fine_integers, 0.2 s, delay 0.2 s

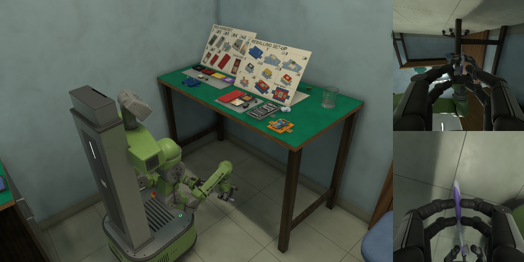R 456 -200 210, -1 1 -100, -97 -22 0, 5, tips 18 -11 130, 18 10 130, -18 10 130, -18 -10 129. L 416 -90 234, 22 -97 -2, 98 22 0, 25, tips 18 20 146, 18 -20 147, -18 -20 147, -18 20 147. Base. Camera -503 -1120 1585, 54 65 -54, 73 -68 -8
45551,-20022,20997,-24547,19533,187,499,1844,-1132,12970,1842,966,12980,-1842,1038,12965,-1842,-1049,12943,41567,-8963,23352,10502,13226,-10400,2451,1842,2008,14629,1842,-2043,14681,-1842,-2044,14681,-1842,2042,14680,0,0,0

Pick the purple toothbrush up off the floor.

45551,-20021,21003,-24546,19533,189,0,1844,-944,12919,1842,460,12678,-1842,314,12490,-1842,-152,12356,41615,-9023,23630,10504,13224,-10399,951,1842,1289,14725,1842,-1205,14684,-1842,-1206,14684,-1842,1205,14683,-11,-1,0
